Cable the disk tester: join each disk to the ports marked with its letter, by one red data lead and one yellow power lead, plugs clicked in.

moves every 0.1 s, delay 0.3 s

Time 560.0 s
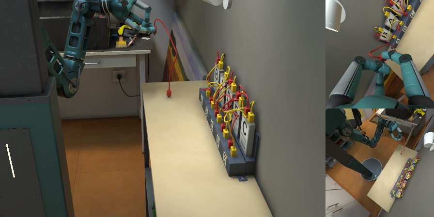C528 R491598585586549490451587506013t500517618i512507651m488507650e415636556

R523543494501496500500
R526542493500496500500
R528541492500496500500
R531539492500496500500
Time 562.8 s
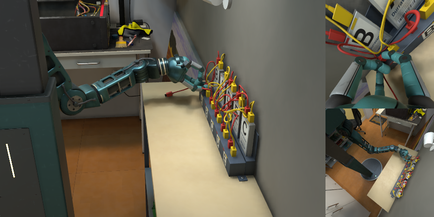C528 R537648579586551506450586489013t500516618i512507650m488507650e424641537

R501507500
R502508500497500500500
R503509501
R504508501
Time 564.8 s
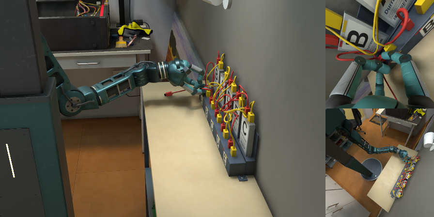C528 R537650578586550509450587496013t500517618i512507649m488507650e424641536

hold
hold
R503511500
R501510500
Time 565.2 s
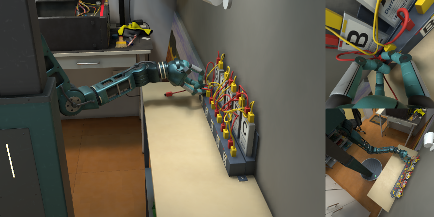C528 R537650578586550509450587495013t500516618i512507649m488507650e424641536

R501508500
R502505501
R501502500
R501499500
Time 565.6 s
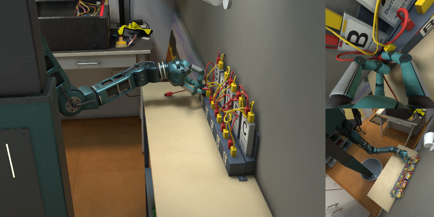C528 R537650578586550509450587496013t500517618i512507649m488507650e424641536

hold
hold
hold
hold
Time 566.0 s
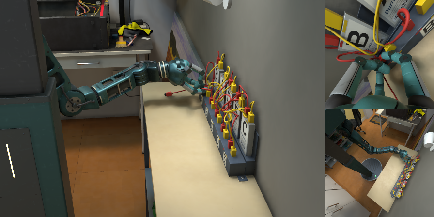C528 R537650578585551509449586495013t500516618i512507649m488507650e424641535

Ri508505499m489507499
Ri511506498m489506498
Ri511506498m489506498
Ri513508500m492505500
Ri512507504m499501501
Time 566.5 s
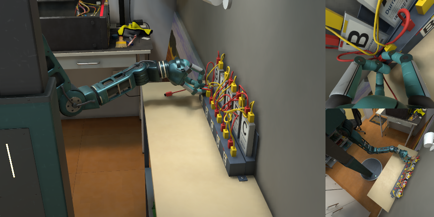C528 R537650578586551509449586495016t500517618i513508648m485509649e424641536

Ri506504506m502499502
R501500498i496498504m503498501
Ri489494502
Ri489494501
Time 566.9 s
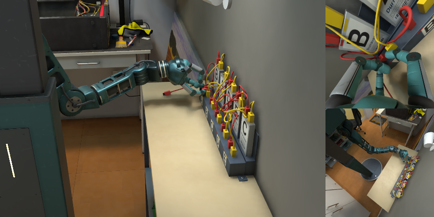C528 R537650578586551509449586495028t500516618i520512645m476514648e424641536

Ri490494501
Ri496498501
Ri502501501
Ri508505499
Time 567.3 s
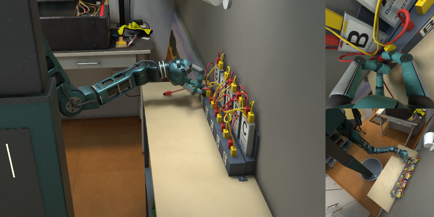C528 R537650578585551509449586495019t500517618i512507649m479512649e424641536

Ri511506498
R499500500i511506498
R496499499i511507498
R492497498500501503500i511506500
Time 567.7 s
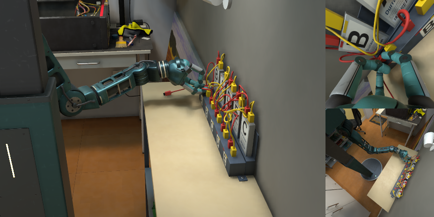C528 R537650578586551509449586495020t500516618i513507649m479512649e424641535

R487496499500502507500i507504503
R483497500500502512500i497499504m501499501
R481498501499503516500i491495503m501499502
R481499502499504518500i491495503m502499503
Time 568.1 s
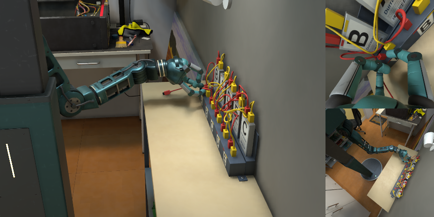C528 R535649578584553508447585496029t500516618i525514647m479512649e423641535

R481500504499503518500i494496501
R481501504499503518500i496498501
R481501503499503518500
R481501504500504518500
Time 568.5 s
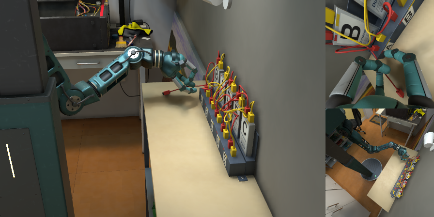C528 R526649578570571504429570498024t500517618i518511652m480511652e423641537

R481501504500504519500
R482501505499503519500
R483502506499503518500
R483502508499503518500
